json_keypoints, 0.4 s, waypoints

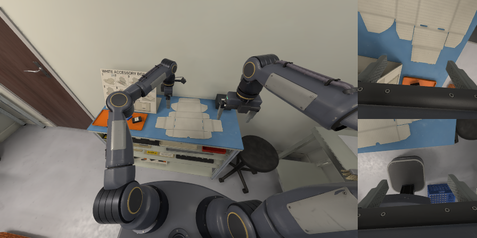R 410 -175 307, 0 0 -100, 0 -100 0, 110. L 625 160 174, -7 6 -100, -98 -17 6, 110. Base. Head 8 50. Camera 50 10 703, 63 9 -77, 14 -99 0
{"right": {"points": [410.3, -175.2, 426.9, 410.2, -110.1, 306.9, 410.2, -240.1, 306.9]}, "left": {"points": [633.3, 153.1, 293.3, 561.2, 149.2, 177.5, 689.1, 171.0, 170.1]}, "base": [0.0, 0.0, 0.000], "head": [0.139, 0.880]}

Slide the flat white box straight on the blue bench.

{"right": {"points": [410.2, -175.0, 427.0, 410.1, -110.0, 307.1, 410.1, -240.0, 307.0]}, "left": {"points": [654.9, 201.8, 237.3, 570.4, 196.2, 130.3, 698.1, 205.4, 107.9]}, "base": [-0.1, 0.1, 0.000]}
